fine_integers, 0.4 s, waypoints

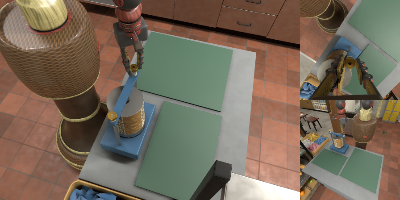R 348 -292 313, 0 0 -100, 97 23 0, 28. Base. Camera 329 -854 959, 7 54 -84, 99 -13 0
34751,-29209,31337,-19458,-24655,9,2757,0,0,0

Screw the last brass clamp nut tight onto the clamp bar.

34760,-29137,30698,-14528,-27908,-22,0,-20,33,1
